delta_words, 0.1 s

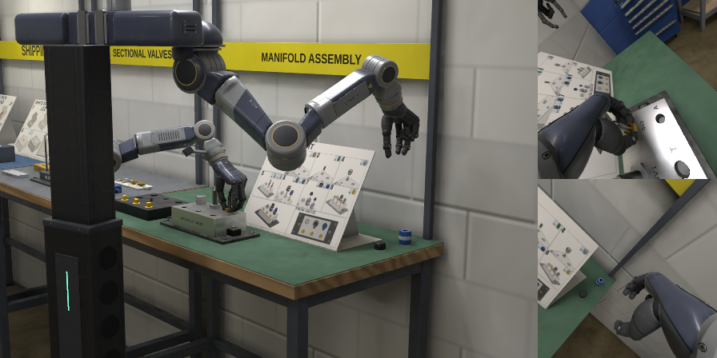R 323 280 1914, 0 100 0, 62 0 78, 49, tips 15 15 124, 24 79 125, 6 79 125, -10 40 66, -21 39 60. L -116 489 2190, -1 100 1, -78 -1 62, 18, tips 17 -31 124, 24 -63 124, 6 -64 125, -10 -42 56, -22 -41 51. Base. Camera 571, 0 18 98, 100 0 0

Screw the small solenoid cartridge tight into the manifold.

R right 0t500500500i500500500m500500500r500500500l500500499 L right 1 away 1 tipnear 1 cw 28 close 15t498475491i498511497m500513495r500499500l501501501 B500500500
